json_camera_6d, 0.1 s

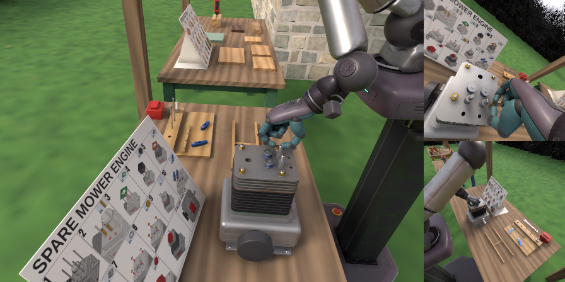R 158 17 679, -3 81 58, -93 -23 28, 2, tips 17 34 106, 19 58 108, 7 44 70, -10 40 62, -21 40 56. Base. Camera 628, 3 -81 -59
{"arm": {"position": [0.158, 0.017, 0.679], "rotation": [-0.366, 0.532, -0.763, -0.930, -0.232, 0.284], "gripper": 0.002, "thumb": [0.017, 0.034, 0.106], "index": [0.019, 0.058, 0.108], "middle": [0.007, 0.044, 0.070], "ring": [-0.010, 0.040, 0.062], "little": [-0.021, 0.040, 0.056]}, "base": [0.000, 0.000, 0.000]}

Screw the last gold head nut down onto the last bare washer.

{"arm": {"position": [0.160, 0.018, 0.677], "rotation": [-0.791, 0.340, -0.509, -0.611, -0.483, 0.627], "gripper": 0.000, "thumb": [0.018, 0.043, 0.101], "index": [0.020, 0.049, 0.103], "middle": [0.007, 0.044, 0.067], "ring": [-0.010, 0.040, 0.060], "little": [-0.021, 0.040, 0.054]}, "base": [0.000, 0.000, 0.000]}
